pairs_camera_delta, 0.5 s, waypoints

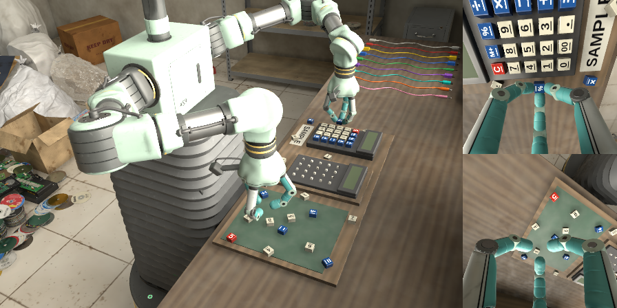R 68 116 887, 8 82 57, 47 -53 71, 26, tips 0 -21 133, 18 10 133, -18 10 133. L 350 -116 1339, 8 82 57, -100 4 7, 12, tips 0 17 146, 16 -10 146, -6 -4 146. Base. Camera 744, -8 -82 -57

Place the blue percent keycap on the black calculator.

R: position x=+0 y=+1 z=+0 rotation rx=+0.1 ry=+0.0 rz=+0.0 thumb thumb_x=+0 thumb_y=+0 thumb_z=+0 index index_x=+0 index_y=+0 index_z=+0 middle middle_x=+0 middle_y=+0 middle_z=+0 | L: position x=-26 y=+37 z=-80 rotation rx=-4.2 ry=-44.7 rz=-31.5 grip=-12 thumb thumb_x=+0 thumb_y=-5 thumb_z=-2 index index_x=-6 index_y=+4 index_z=-2 middle middle_x=+4 middle_y=+2 middle_z=-2 | base forward=+0 left=+0 turn_left=+0.0
